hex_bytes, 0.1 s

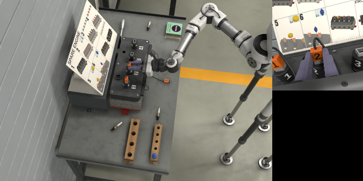R -30 1451 956, -96 24 15, 15 0 99, 21. Base. Camera 1681, 0 87 48, 100 0 0

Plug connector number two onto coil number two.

800800800800800800B18800800800
